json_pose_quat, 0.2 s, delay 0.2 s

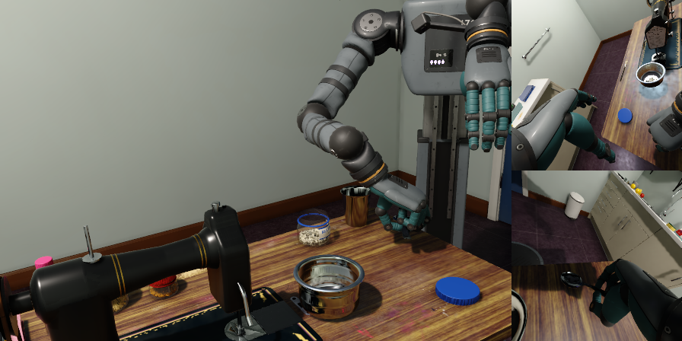R 427 -89 30, -5 2 -100, -5 100 2, 0, tips 17 37 105, 19 54 107, 6 44 64, -10 41 57, -22 41 52. L 496 12 253, 0 0 -100, -100 0 0, 96, tips 15 12 123, 21 -106 124, 4 -106 125, -13 -107 122, -28 -104 102. Camera 1282 -79 450, -89 -32 -31, -32 95 -7
{"right": {"position": [0.427, -0.089, 0.030], "rotation": [0.025, 0.027, -0.999, -0.010], "gripper": 0.000, "thumb": [0.017, 0.037, 0.105], "index": [0.019, 0.054, 0.107], "middle": [0.006, 0.044, 0.064], "ring": [-0.010, 0.041, 0.057], "little": [-0.022, 0.041, 0.052]}, "left": {"position": [0.496, 0.012, 0.253], "rotation": [0.001, 0.708, -0.706, -0.001], "gripper": 0.096, "thumb": [0.015, 0.012, 0.123], "index": [0.021, -0.106, 0.124], "middle": [0.004, -0.106, 0.125], "ring": [-0.013, -0.107, 0.122], "little": [-0.028, -0.104, 0.102]}}

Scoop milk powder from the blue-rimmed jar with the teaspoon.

{"right": {"position": [0.439, -0.119, 0.094], "rotation": [-0.092, 0.003, -0.995, -0.048], "thumb": [0.019, 0.051, 0.097], "index": [0.022, 0.040, 0.098], "middle": [0.006, 0.045, 0.063], "ring": [-0.010, 0.043, 0.056], "little": [-0.021, 0.041, 0.052]}, "left": {"rotation": [0.000, 0.708, -0.706, -0.001]}}
